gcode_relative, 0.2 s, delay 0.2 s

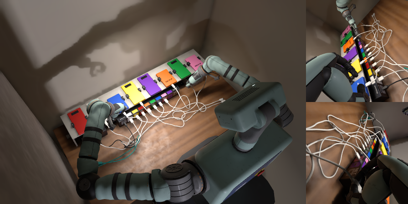R 508 -253 895, 31 0 -95, 0 100 0, 2, tips 14 28 91, 15 49 92, 5 37 53. L 473 228 1043, 9 2 -100, -26 97 0, 9, tips 15 -24 90, 14 -55 92, 5 -36 62. Base. Camera -86 446 2074, 44 -32 -84, -56 -83 2

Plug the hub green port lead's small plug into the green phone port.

T1 G91 G1 X10.0 Y-10.4 Z0.1 A0.5 B2.0 C1.0 S0.0
T2 G91 G1 X0.0 Y0.0 Z0.0 A0.0 B0.0 C0.0 S9.2
